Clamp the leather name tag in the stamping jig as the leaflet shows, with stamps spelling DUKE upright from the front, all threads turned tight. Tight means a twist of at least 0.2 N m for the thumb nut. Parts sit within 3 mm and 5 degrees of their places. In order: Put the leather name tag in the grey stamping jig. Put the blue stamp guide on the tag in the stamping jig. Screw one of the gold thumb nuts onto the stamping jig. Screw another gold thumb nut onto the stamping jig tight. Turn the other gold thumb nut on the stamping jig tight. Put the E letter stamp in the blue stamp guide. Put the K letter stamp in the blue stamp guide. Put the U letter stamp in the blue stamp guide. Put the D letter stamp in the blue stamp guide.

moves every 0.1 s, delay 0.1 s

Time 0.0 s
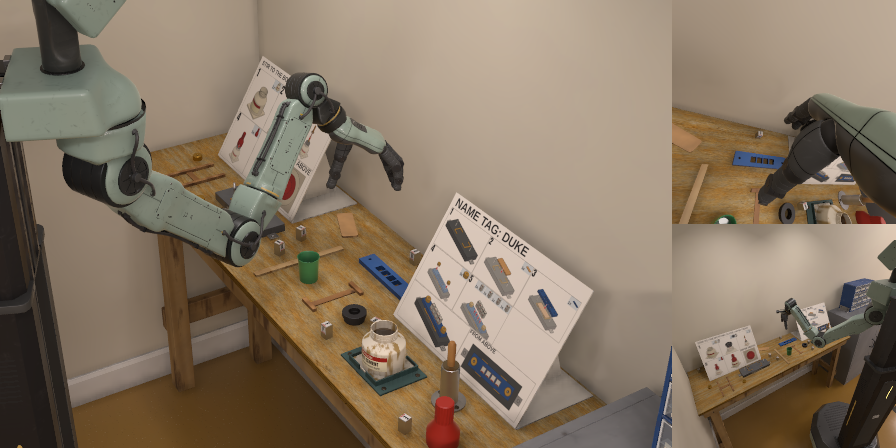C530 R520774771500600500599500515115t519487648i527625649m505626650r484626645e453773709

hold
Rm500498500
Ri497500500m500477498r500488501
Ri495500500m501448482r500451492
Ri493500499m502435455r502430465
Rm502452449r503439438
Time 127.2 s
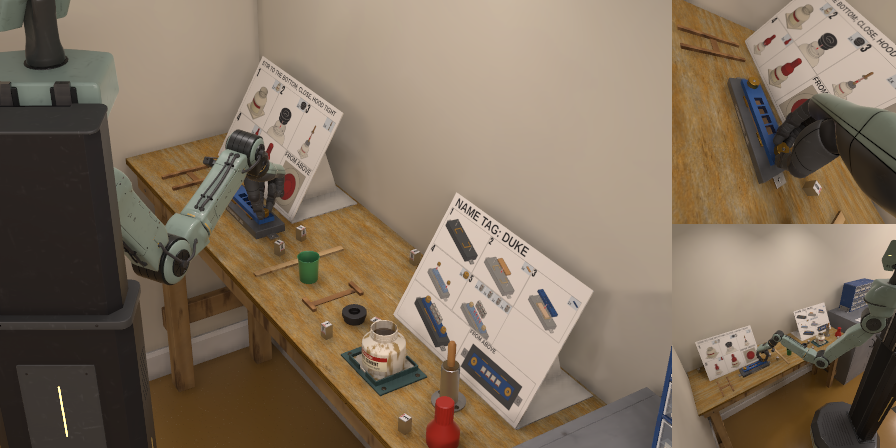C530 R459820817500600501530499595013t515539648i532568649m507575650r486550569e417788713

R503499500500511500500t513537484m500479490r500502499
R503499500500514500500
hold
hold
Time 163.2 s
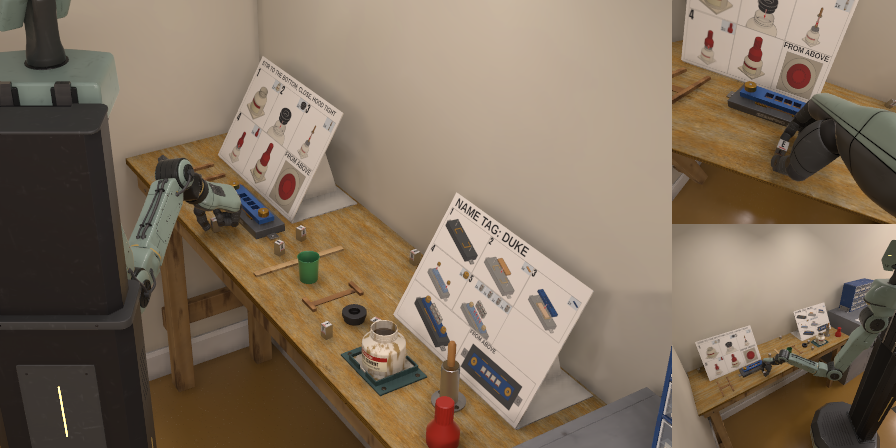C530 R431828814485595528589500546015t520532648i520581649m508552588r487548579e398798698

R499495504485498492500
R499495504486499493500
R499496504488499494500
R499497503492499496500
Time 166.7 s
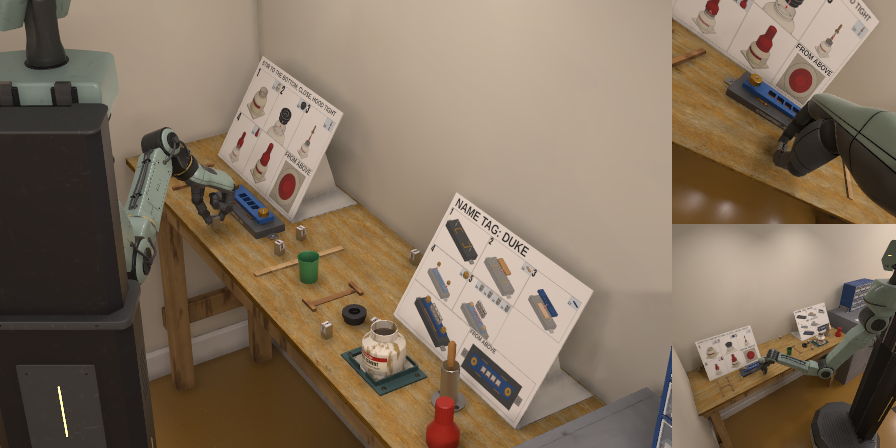C530 R431823815500600500589500546003t519541648i522572650m508552577r487550569e397790715

R515462508499498500500
R522463511500497500500
R531474515500497500500
R538488518500497500500
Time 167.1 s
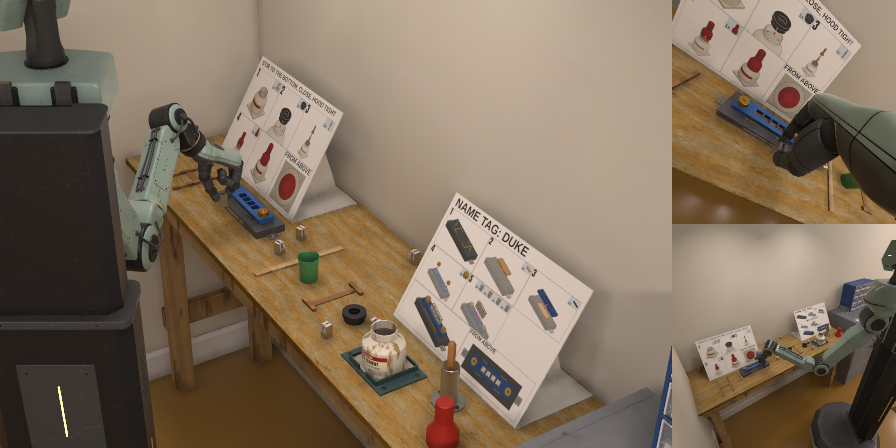C530 R437808818500600500588500548004t519541648i522572650m508554576r487551568e400786722

R538500518500497500500
R531506515
R518509509501499499500
R506510503501499499500
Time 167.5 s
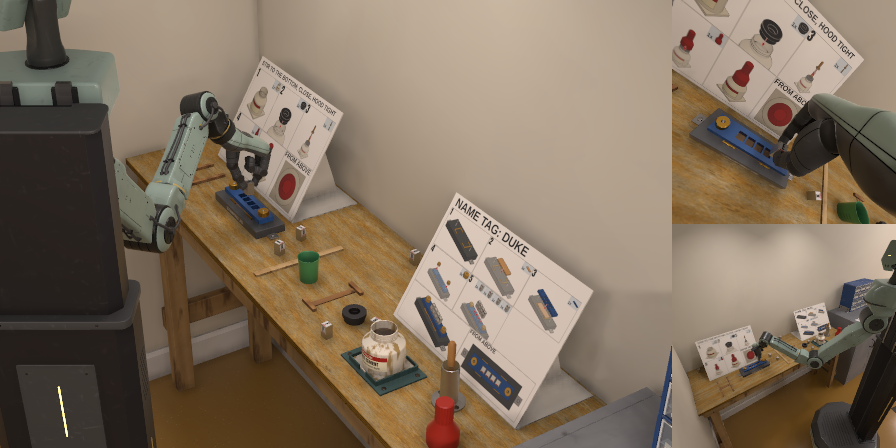C530 R453806826500600499586501552004t519541648i522572650m508554576r487551567e409779729

R500507500
hold
R500501500
hold
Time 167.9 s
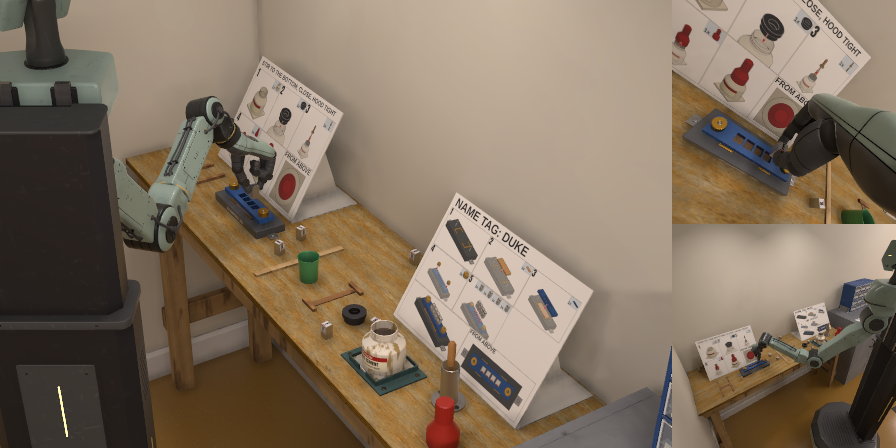C530 R454809827500600500585500552004t519541648i522572650m508554576r487551567e409779729

hold
hold
hold
R499504499501501499500
R499510499502503498500
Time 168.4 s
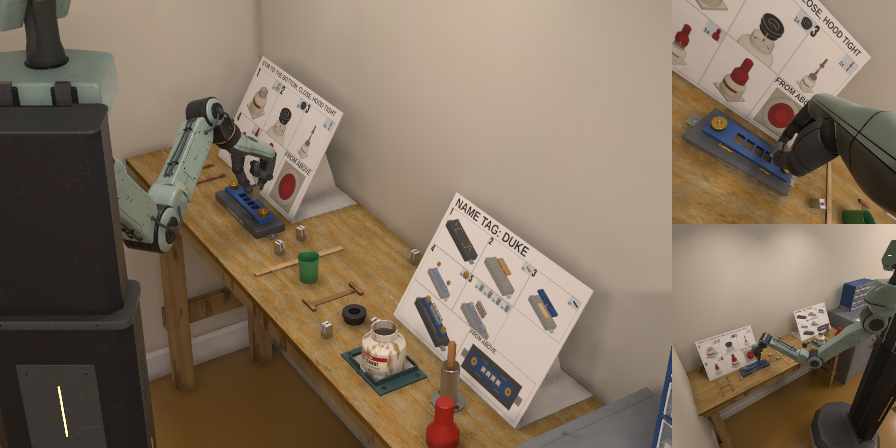C530 R454809827501600500585499552004t519541648i522572650m508554576r487551567e409779729

R499516499502503498500
R500519499502502499500
R500517500
R500512500
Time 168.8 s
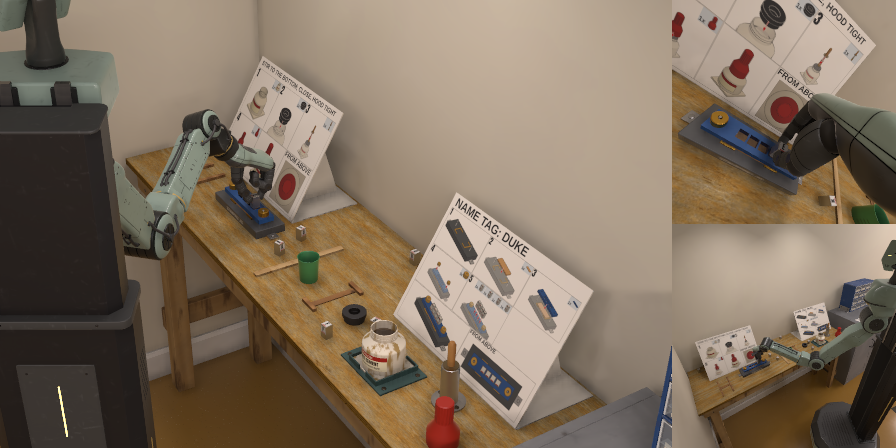C530 R454817827503600503587496549004t519541648i522572650m508554576r487551567e407782726

R499506499t503513496r500501500
hold
R500501500
hold
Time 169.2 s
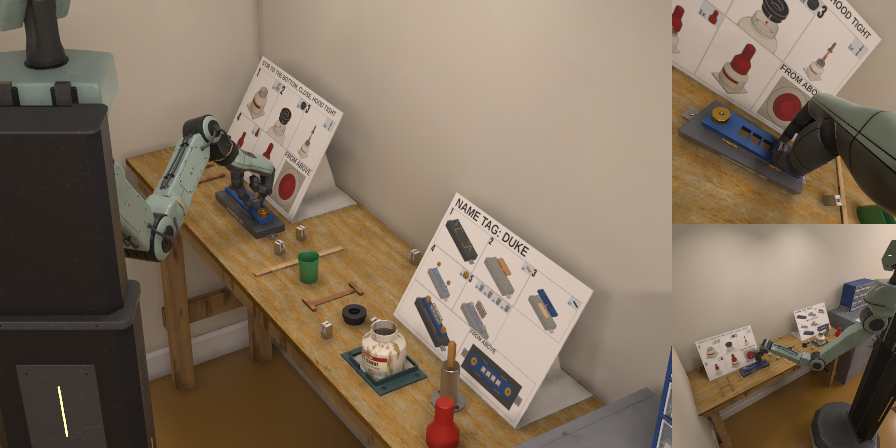C530 R454819827503600503587496549004t520541648i522572650m508554576r487552567e407783725

Rt502510497i501490497
Rt500503499i500497499
Rt500499500i500501500
hold
Rt500499500i500501500
Ri500501500
Rt500497500i499503500
Rt501496500i500503500
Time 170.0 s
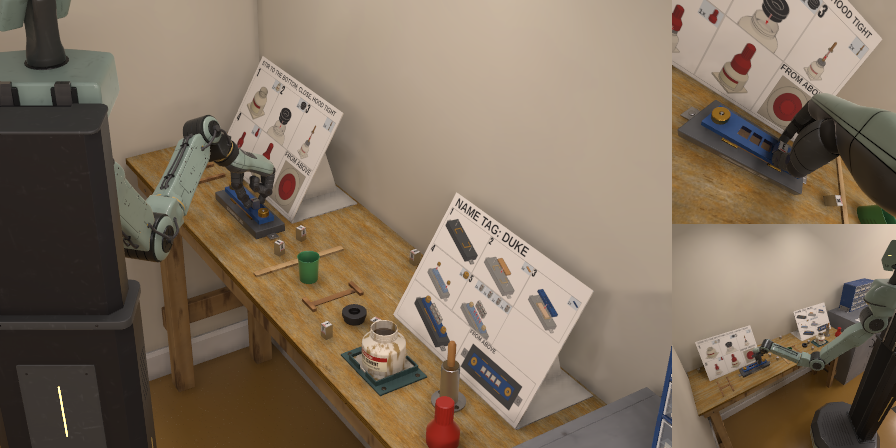C530 R454819827503600503587496549007t519538648i521575650m508554576r487552567e407783725

Ri500502500
Rt500498500i500501500m500498504r500498505
Ri499501500m500500507r500499506
R500499500t499499500m500497508r500499506
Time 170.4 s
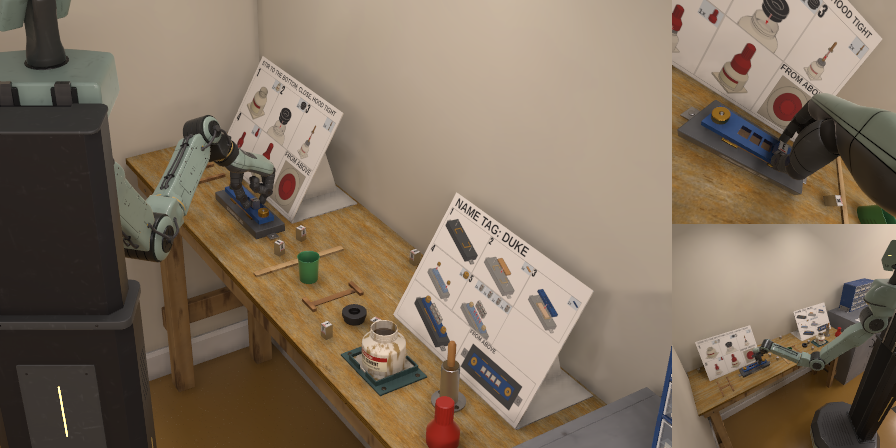C530 R454819827503600503587496549011t520535648i521578650m508553580r487550571e407783725

R500498500t499497500i499502500m500497506r500499507
R500494500t500496501i500504500m500498505
R500488499i500503500r500499505
R502483496500495499500
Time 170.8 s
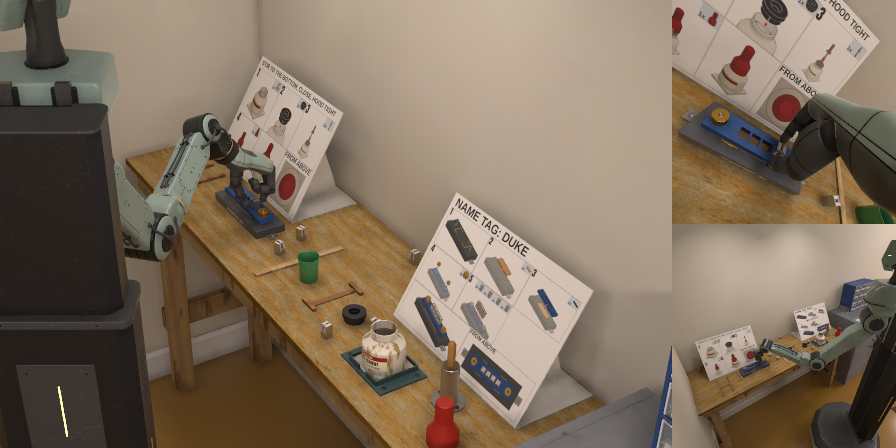C530 R454817827503600503587496549015t519532649i520580650m508550586r487549578e407782725

R503482492500489500500m500501502
R505488489499485500500
R506494488499483500500
R506497487500482501500m499501501
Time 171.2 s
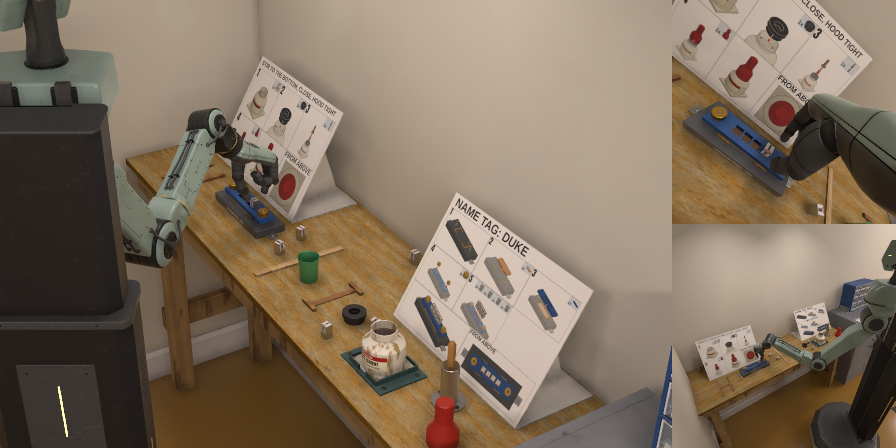C530 R456811822503600503575496566017t519531649i521582650m508552589r487549580e410785721

R505498487500482501500
R506498487500483500500
R506498487500483500500
R506499487499482501500
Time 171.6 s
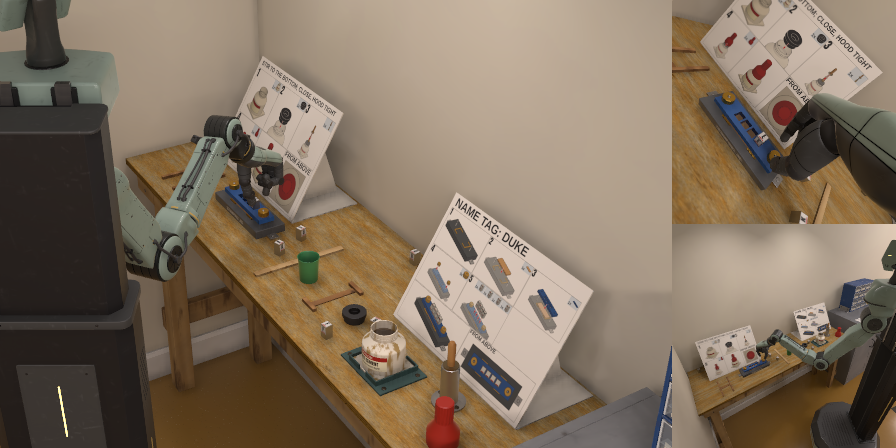C530 R459810817502600504554496584017t520531649i521582650m508552589r487549580e413788714

R506500488499482501500
R506499488500483501500
R505499487500483500500
R505500487499482500500
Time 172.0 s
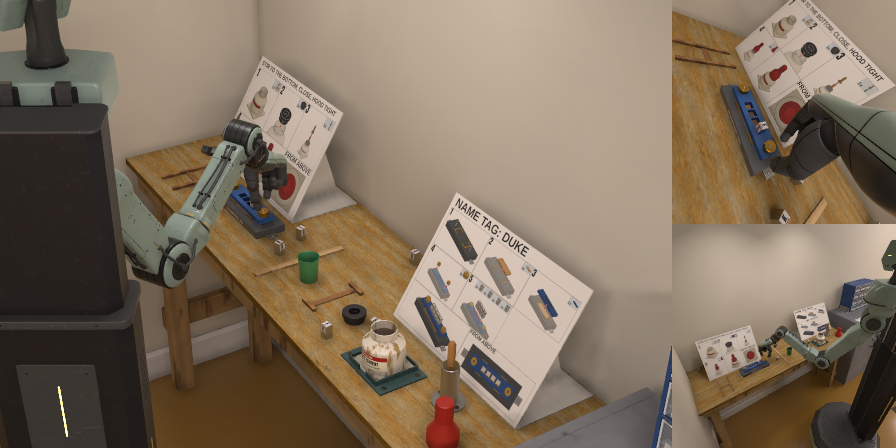C530 R461810812501600503532497595017t520531649i521582650m508552589r487549580e417789712

R506500487499482501500
R506500487500483501500
R506501488500483500500
R506502488499482500500
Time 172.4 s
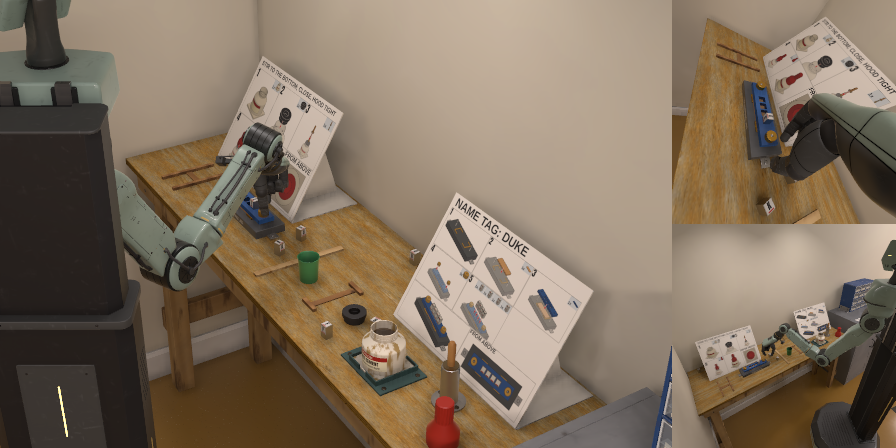C530 R463810806500600503505497600017t520531649i521582650m508552589r487549580e422788709

R505502488499482501500
R505503488499483501500
R505504489499483500500
R505504488499483500500
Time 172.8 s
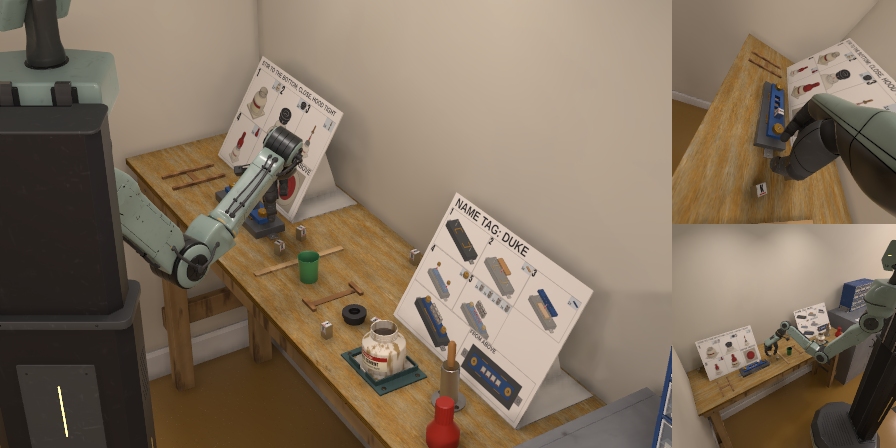C530 R466811800500600502474498596017t520531649i521582650m508552589r487549580e428786709

R505505488499482500500
R506506489500482500500
R505507490500483500500
R504507489499483500500
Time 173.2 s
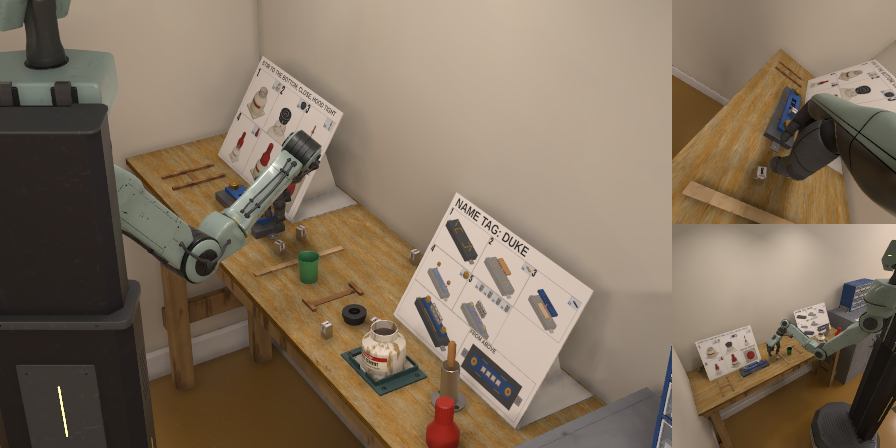C530 R468814795500600502449499586017t520531649i521582650m508552589r487549580e433783710

R504506490499482500500
R504507490499484500500
R504506491499486500500
R503504494499490500500
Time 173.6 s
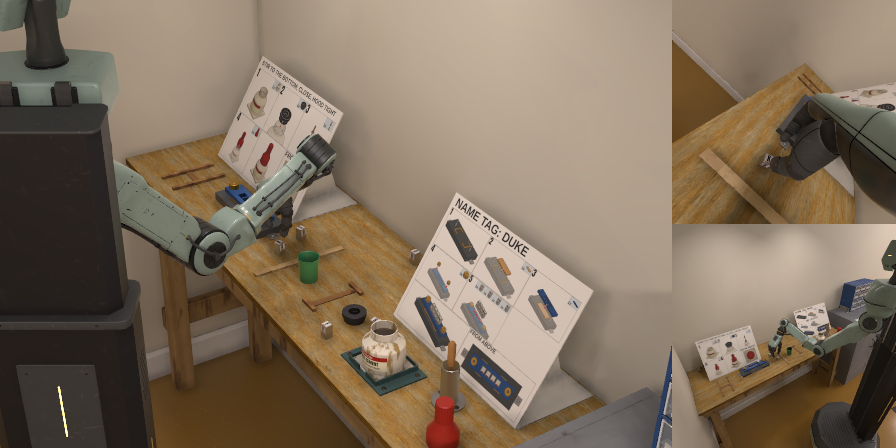C530 R470817791500600501431499572017t520531649i521582650m508552589r487549580e437780712

R502502497500494500500
hold
hold
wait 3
R500504498499499500500
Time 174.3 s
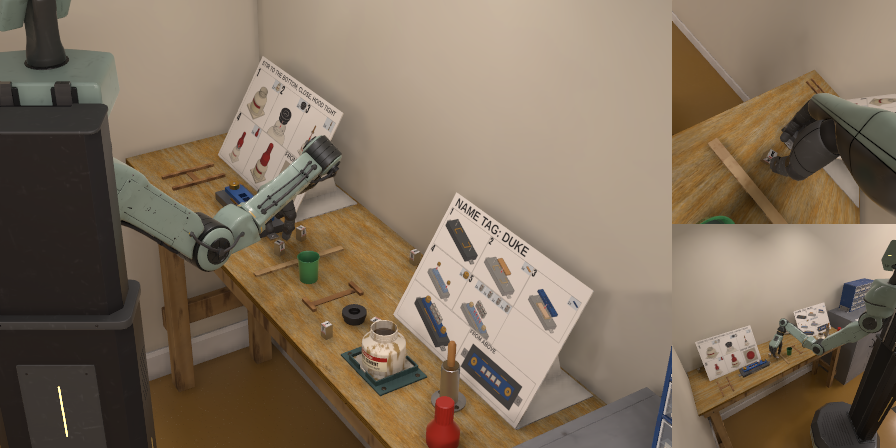C530 R471817790500600501425499566017t520531649i521582650m508552589r487549580e439778713

R501508496
R501513497
R500516498
R500514499
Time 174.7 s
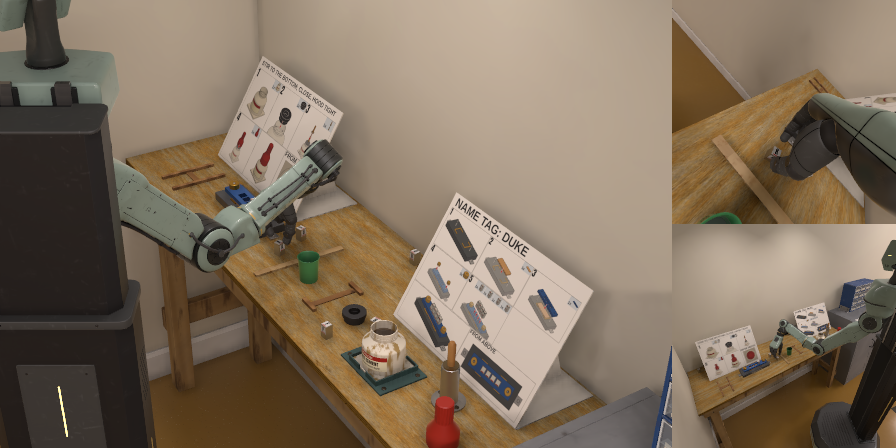C530 R471821789500600500424500565017t520531649i521582650m508552589r487549580e439779712

R500510500
R500505500
hold
hold
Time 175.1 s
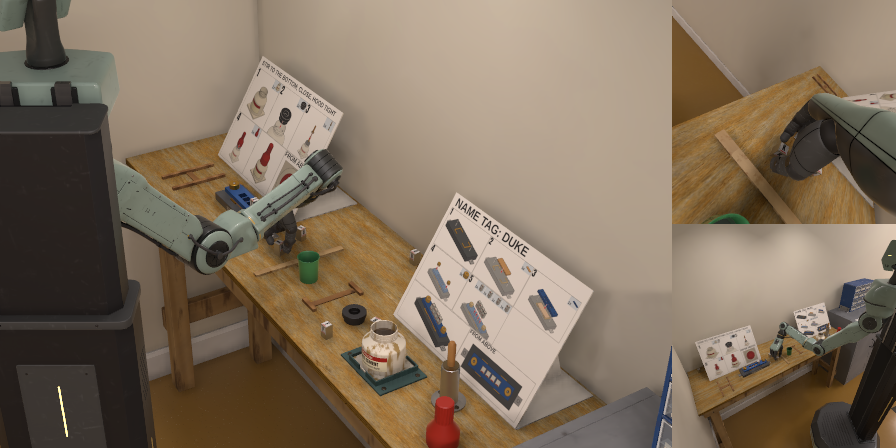C530 R471826788500600500424500566017t520531649i521582650m508552589r487549580e438780712

Rt500505500i500497500
Rt500506500i500495500
Rt500506500
Rt500506500i500495500
Rt500505500i500495500
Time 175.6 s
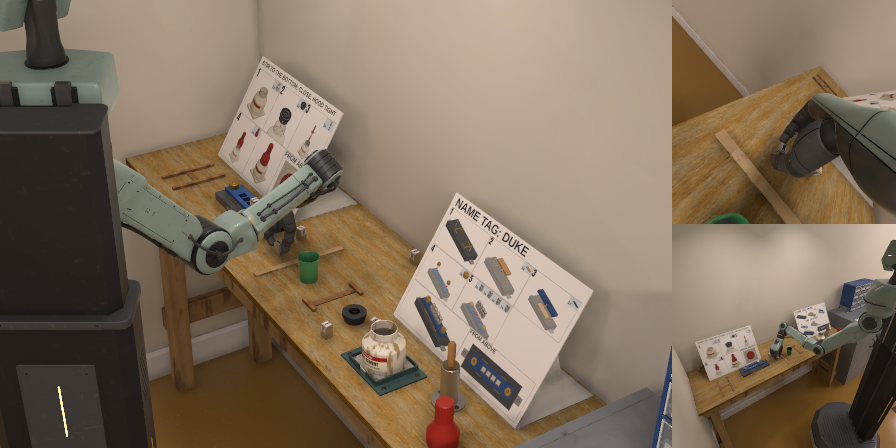C530 R471826788500600500424500565010t520536649i521578650m508552589r487549580e438780712

Rt500505500i501495500
Rt500506500i501495500
Rt500504499i500497499
Rt501509497i501491497m500500498r500500498
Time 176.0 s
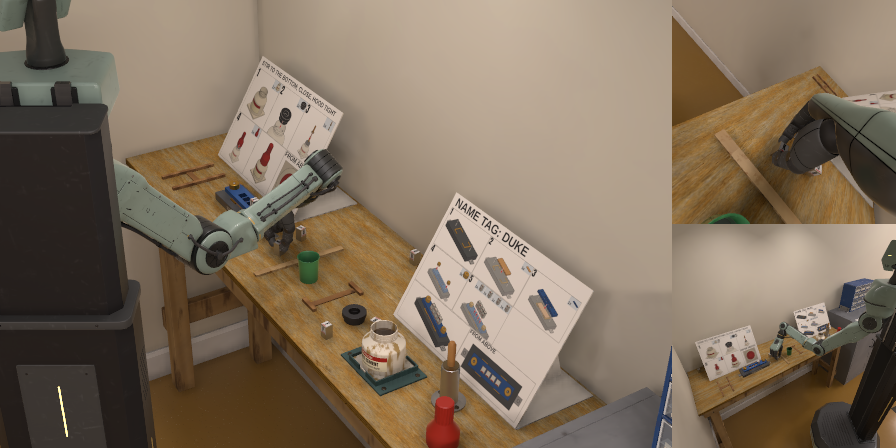C530 R471826788500600500424500565004t520540650i521574651m508552589r487549580e438780712

Rt501515494i502486495m501500496r500500496
Rt501516494i502485495
Rt501516495i502485495m500500496r500500496
Rm500500496r500500497
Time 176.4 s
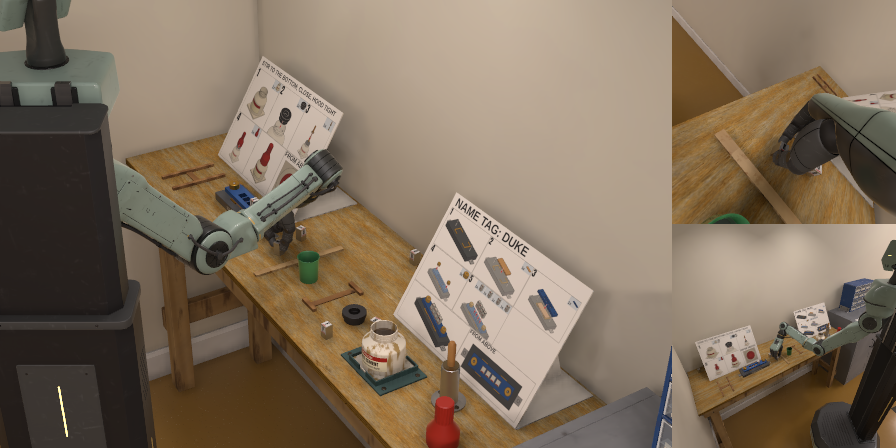C530 R471826788500600500424500565002t519541648i521573650m508552586r487549576e438780712

Rt502515495m500500496r500500497
Rm500500496r500501497
R500496500
R500491500m500500496r500501497
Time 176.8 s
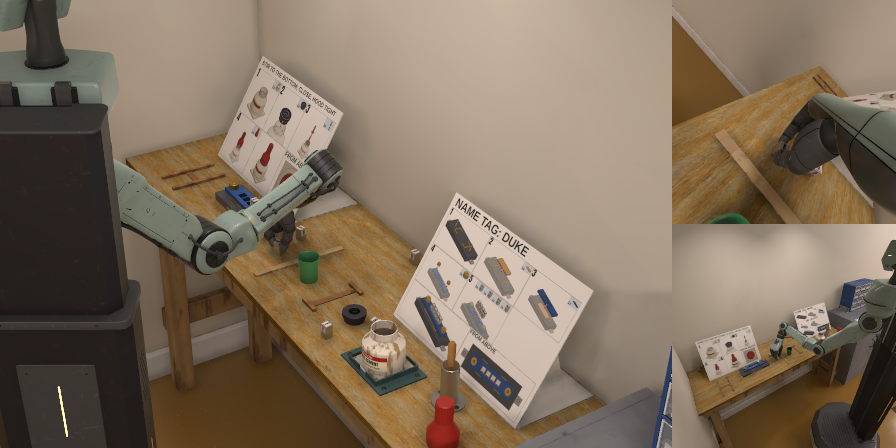C530 R471826788500600500424500565002t519542648i521573650m508553581r487549573e438780712

R499484502500503500500
R497479505500508500500m500500497r500501497
R496479508500513500500m500501498
R495482510500516500500
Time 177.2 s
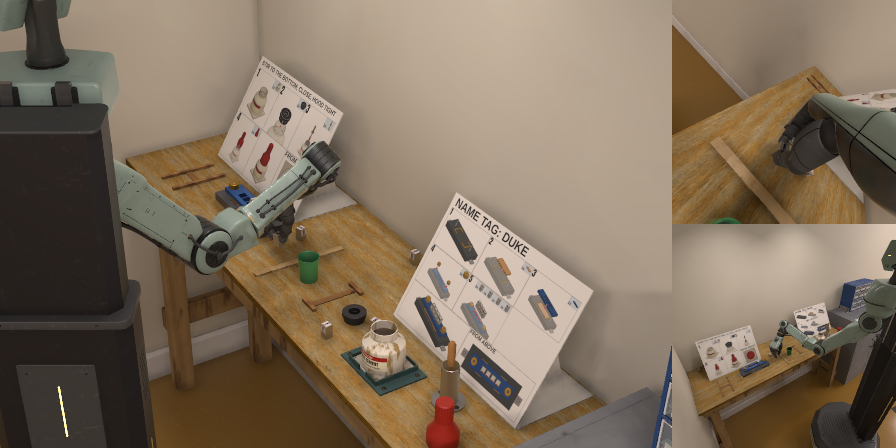C530 R470818790500600500430500572002t519542648i521573650m508553577r487551569e437780712

R495486511500517500500
R495487511500518500500
R495487511500518500500
R495487511500517500500
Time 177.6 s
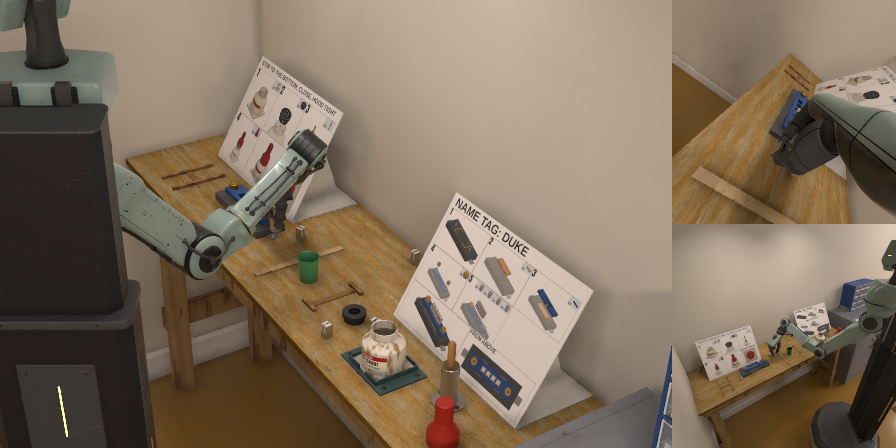C530 R468812794500600499449500586003t519542648i521573650m508554576r487551568e434783711

R495488511500517500500
R494489512501518500500
R494491513501518499500
R494493513500517499500
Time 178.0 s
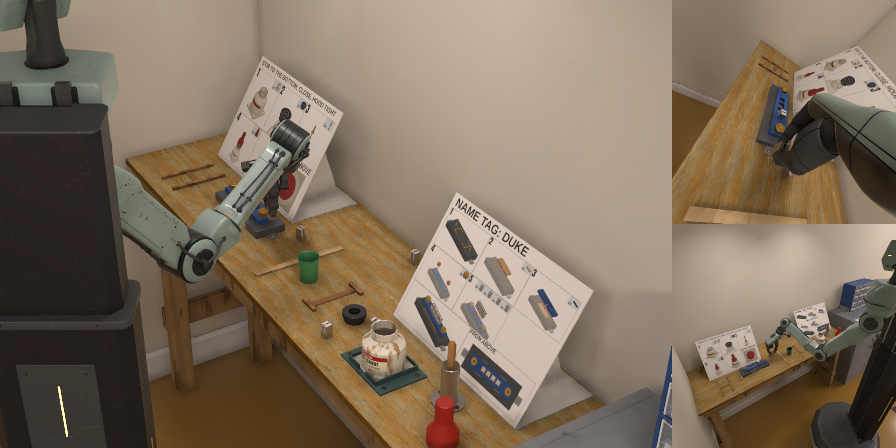C530 R466807799499600500474500597003t519542648i521573650m508554576r487551568e429785711

R494494514500517500500
R494495515500518500500
R493496515500518499500
R492497515500517499500t503515495r500501499
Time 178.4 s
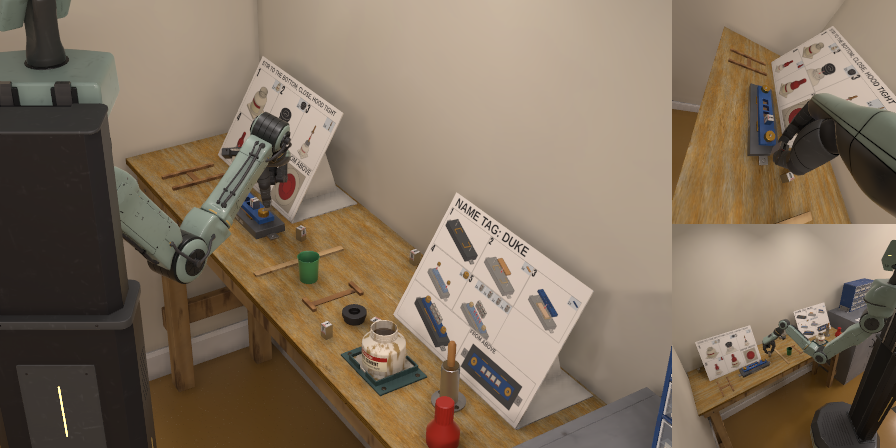C530 R463804807499600500505501600003t519542648i521573650m508554576r487551568e423786713

R492499515500517500500
R493499516501518500500
R493500516501518499500
R493500516500517499500
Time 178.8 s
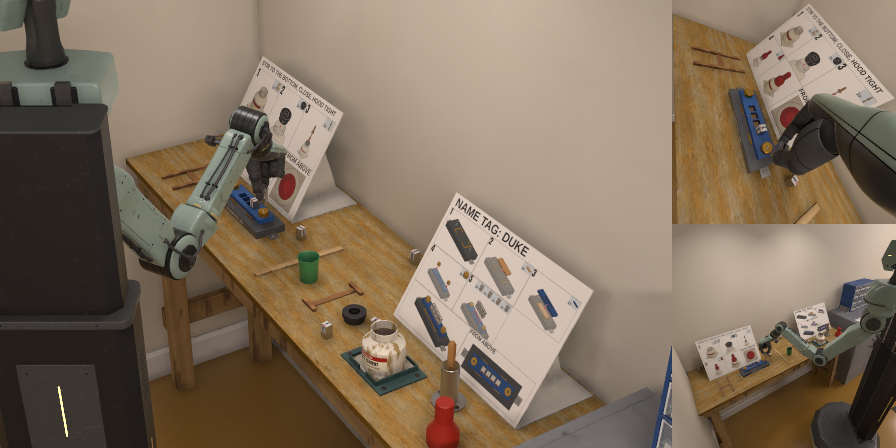C530 R460804813499600500533500595003t520542648i521573650m508554576r487552567e418786716

R492501516500517500500
R492501517500517499500
R493501517500518499500
R493501516500518500500
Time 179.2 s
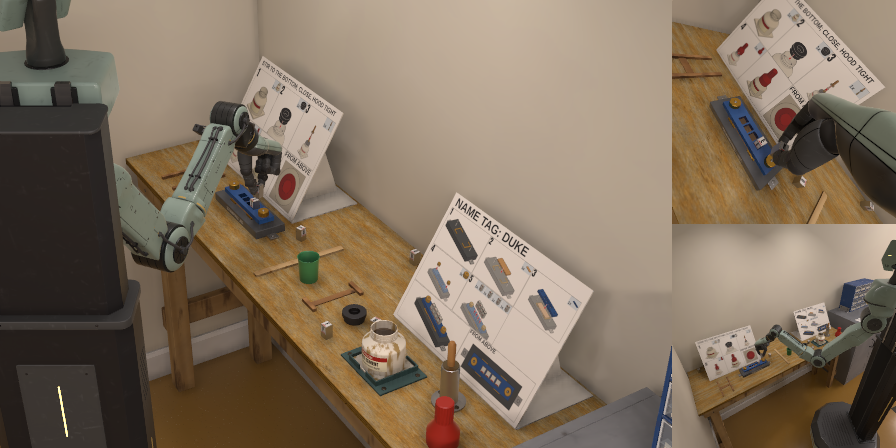C530 R457804820499600500554500584003t520542648i521573650m508554576r487552567e415784720

R492502516500517500500
R492503516500517499500
R493503515500517499500
R494504514500515499500
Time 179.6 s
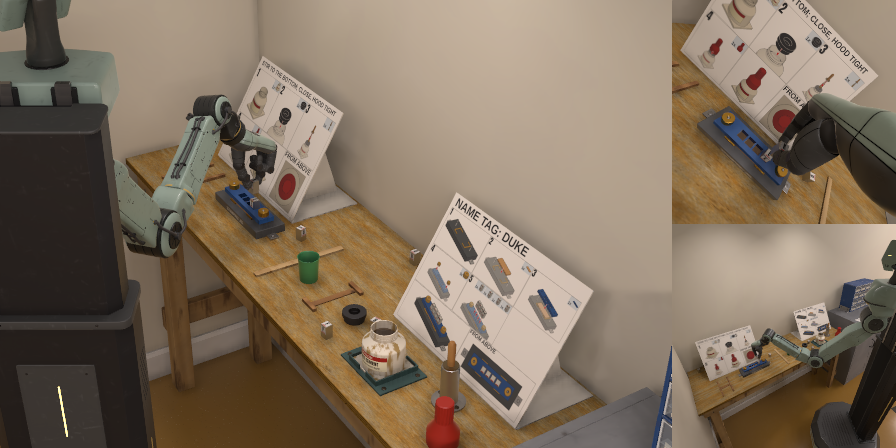C530 R453805827499600500575501566003t520542648i521573650m508554576r487552567e411780727

R495506511500511499500
R497510505500506500500
R499509502501503500500
hold
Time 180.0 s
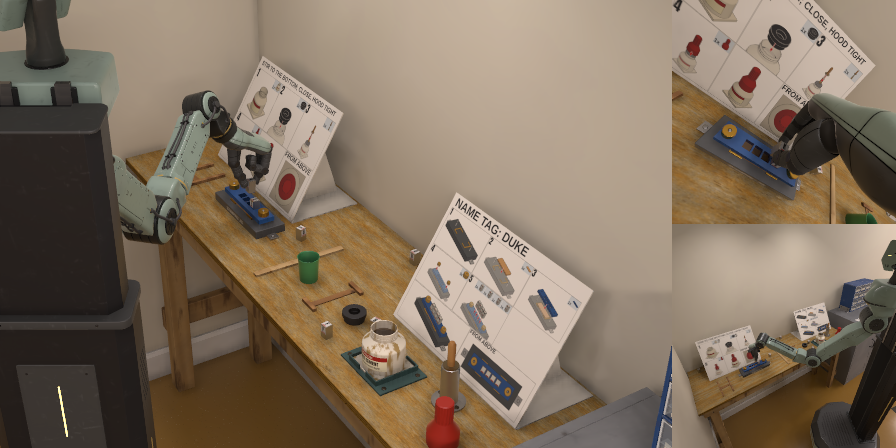C530 R451809832500600500585500552003t520542648i521573650m508554576r487552567e408777732

hold
hold
hold
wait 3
R499506499501501499500
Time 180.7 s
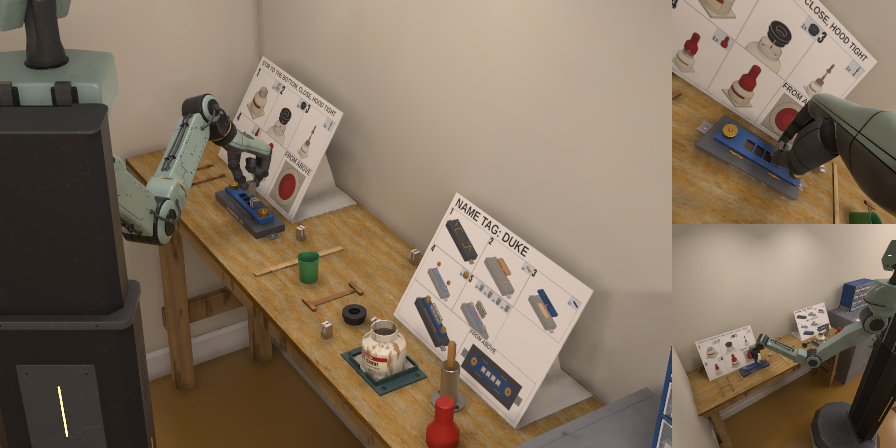C530 R451810832500600501586500552003t520542648i521573650m508554576r487552567e408777732

R498512499501501497500
R499516500501501497500
R500518500
R500516499
